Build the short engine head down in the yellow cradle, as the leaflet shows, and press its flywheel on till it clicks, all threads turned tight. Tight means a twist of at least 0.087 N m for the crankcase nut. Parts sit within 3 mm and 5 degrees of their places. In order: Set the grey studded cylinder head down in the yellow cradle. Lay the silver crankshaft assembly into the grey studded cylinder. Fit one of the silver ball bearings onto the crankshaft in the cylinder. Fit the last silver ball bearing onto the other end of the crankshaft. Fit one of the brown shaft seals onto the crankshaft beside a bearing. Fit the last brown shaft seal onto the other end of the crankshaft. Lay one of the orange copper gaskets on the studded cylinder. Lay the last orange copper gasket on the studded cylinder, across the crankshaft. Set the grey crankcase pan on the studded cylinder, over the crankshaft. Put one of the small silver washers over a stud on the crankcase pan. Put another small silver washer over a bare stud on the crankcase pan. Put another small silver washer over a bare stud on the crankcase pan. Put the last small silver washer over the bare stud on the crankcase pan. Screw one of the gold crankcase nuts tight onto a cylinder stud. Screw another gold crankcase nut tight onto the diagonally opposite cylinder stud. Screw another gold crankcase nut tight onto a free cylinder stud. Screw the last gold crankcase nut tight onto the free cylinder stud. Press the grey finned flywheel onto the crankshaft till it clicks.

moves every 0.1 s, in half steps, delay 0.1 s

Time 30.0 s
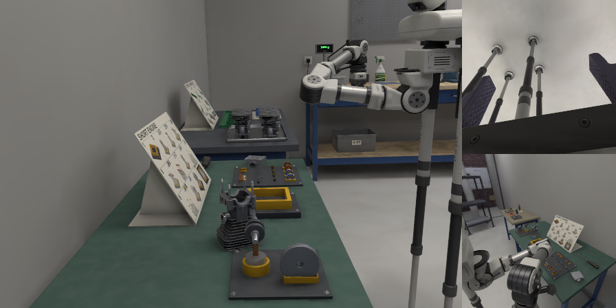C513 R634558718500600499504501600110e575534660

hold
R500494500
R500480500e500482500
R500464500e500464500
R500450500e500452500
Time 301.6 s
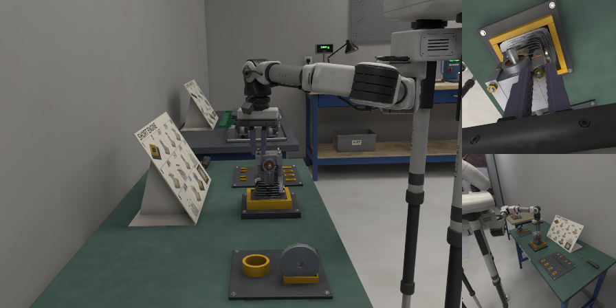C513 R518570552499600500400499506017e575517482

R500500500503392499500
R500500500502392501500e507480500
R500500500500392500500
R500500500500392500500
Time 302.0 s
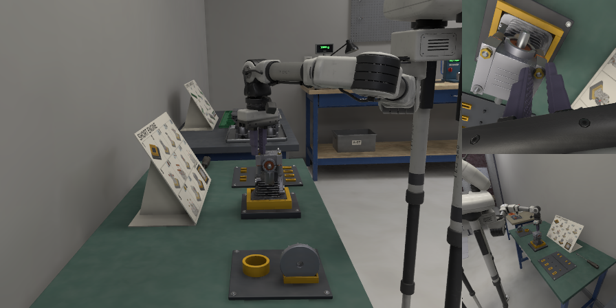C513 R518570552500600500424500435017e576512483

R500500500502392501500
R500498500502390501500
R500498500503390499500
R500500500501392498500
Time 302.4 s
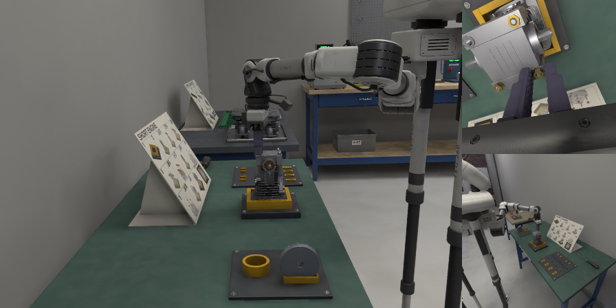C513 R518570552500600500490500401017e578506484

R500500500500414500500
R500500500500454500500
hold
R500500500
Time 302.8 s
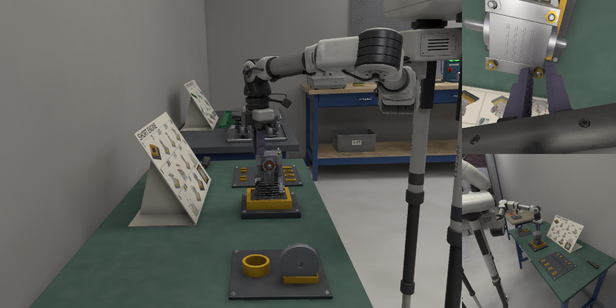C513 R518570552500600500538500407017e578500485

hold
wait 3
R500502500500500500495
hold
R501500503
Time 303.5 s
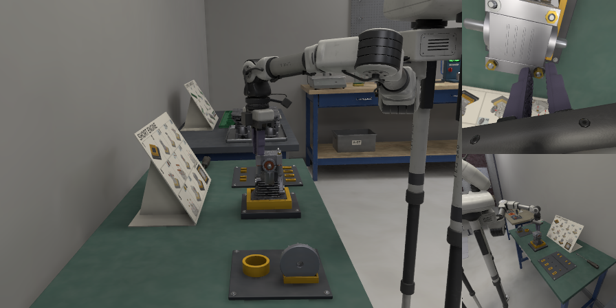C513 R518570552500600500538500407017e578501485

hold
R500500500500500500496
R500500500500500500497
R500500500
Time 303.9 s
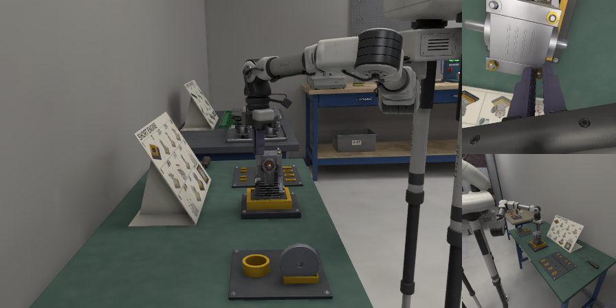C513 R518570552500600500538500407010e578501485

R500500500500500500497
R500500500500508500500
R500500500500546500500
R500500500500586500500
R500500500499610502500
R500500500499614502500
